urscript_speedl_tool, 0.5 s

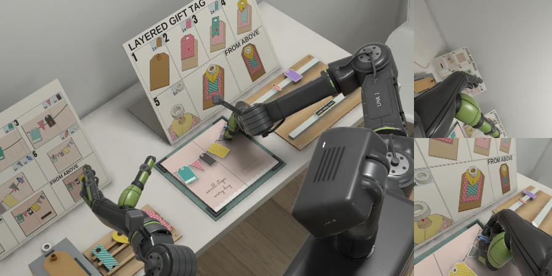R -16 1382 1215, -46 89 9, 28 5 96, 2, tips 18 34 106, 18 58 108, 7 43 69, -10 41 62, -22 40 56. L -201 933 741, 4 -5 100, 96 -27 -5, 96, tips 15 12 123, 21 -106 124, 4 -106 125, -13 -107 122, -28 -104 102. Base. Camera 1389, -4 76 65, 100 5 0

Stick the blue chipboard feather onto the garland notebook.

speedl(in_tool([-0.004, 0.001, 0.007, 0.01, 0.01, -0.01]), a=5) # right
rq_move(254) # right
set_thumb([0.000, 0.000, 0.000]) # right
set_index([0.000, 0.000, 0.000]) # right
set_middle([0.000, 0.000, 0.000]) # right
set_ring([0.000, 0.000, 0.000]) # right
set_little([0.000, 0.000, 0.000]) # right
speedl(in_tool([0.000, 0.000, 0.001, 0.00, 0.00, 0.00]), a=5) # left
rq_move(0) # left
set_thumb([0.000, 0.000, 0.000]) # left
set_index([0.000, 0.000, 0.000]) # left
set_middle([0.000, 0.000, 0.000]) # left
set_ring([0.000, 0.000, 0.000]) # left
set_little([0.000, 0.000, 0.000]) # left
set_base([0.000, 0.000, 0.000])
